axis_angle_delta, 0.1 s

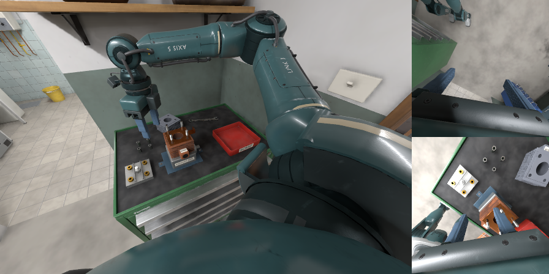R 453 -187 193, 1 0 -100, 57 -82 0, 58. L 351 416 274, 0 0 -100, 0 100 0, 110. Base. Head -46 42. Camera 88 -60 463, 52 -53 -67, -72 -70 0

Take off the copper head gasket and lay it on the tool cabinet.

right position: -1.6 -4.9 0.6; rotation: 0.01 0.01 -1.00 19.4; gripper: 2.2
left position: 0.0 0.0 0.0; rotation: 0.96 -0.26 0.05 0.1
base: 0.0 0.0 0.0
head: 0.1 0.0
